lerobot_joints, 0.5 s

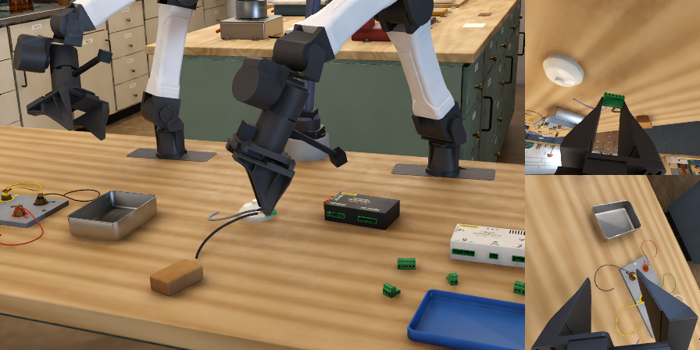R joints -39 -15 130 50 53 69, 324 -342 127, 54 34 -77, 84 -31 45, 75. L joints 30 27 88 40 78 -25, 445 57 52, 25 -39 -89, 85 53 1, 30. Camera 1512 430 479, -89 -32 -32, -32 95 -4
{"right_j1.pos": -39.4, "right_j2.pos": -15.1, "right_j3.pos": 130.2, "right_j4.pos": 49.9, "right_j5.pos": 52.7, "right_j6.pos": 68.5, "right_grip.pos": 100, "left_j1.pos": 30.0, "left_j2.pos": 27.1, "left_j3.pos": 88.0, "left_j4.pos": 40.0, "left_j5.pos": 77.7, "left_j6.pos": -25.3, "left_grip.pos": 40}

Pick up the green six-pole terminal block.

{"right_j1.pos": -39.4, "right_j2.pos": -15.1, "right_j3.pos": 130.2, "right_j4.pos": 49.9, "right_j5.pos": 52.7, "right_j6.pos": 68.5, "right_grip.pos": 100, "left_j1.pos": 30.5, "left_j2.pos": 30.6, "left_j3.pos": 89.2, "left_j4.pos": 37.0, "left_j5.pos": 75.6, "left_j6.pos": -30.6, "left_grip.pos": 26}
